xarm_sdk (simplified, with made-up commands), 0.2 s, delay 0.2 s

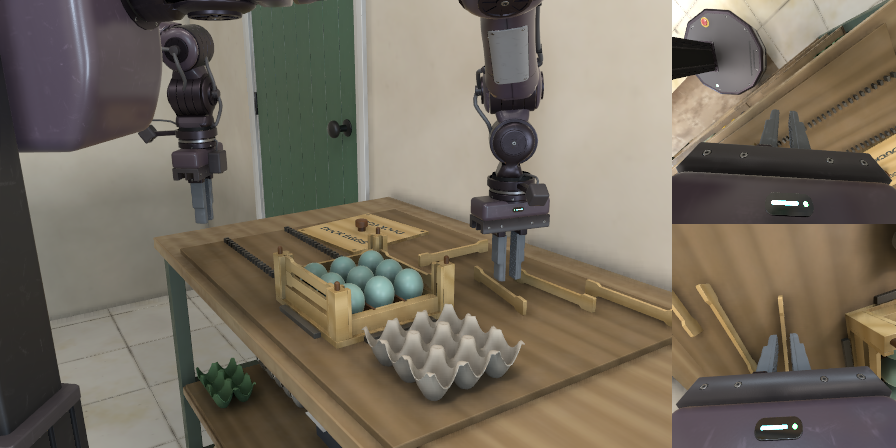R 352 -556 64, 0 0 -100, -42 91 0, 16. L 395 -41 137, 0 0 -100, 100 -4 0, 13. Base. Camera -599 -469 416, 94 18 -28, 18 -98 -3
right.set_servo_cartesian([351.8, -556.2, 64.1, -179.8, -0.1, -155.3])
right.set_gripper_position(123)
left.set_servo_cartesian([395.2, -40.7, 136.6, 179.8, -0.2, 87.6])
left.set_gripper_position(100)
base.move(0.0, 0.0, 0.0)

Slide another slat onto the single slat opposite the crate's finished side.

right.set_servo_cartesian([352.6, -556.1, 46.4, -179.9, -0.1, -155.3])
left.set_servo_cartesian([395.2, -40.9, 136.6, 179.8, -0.2, 87.6])
base.move(0.0, 0.1, 0.0)
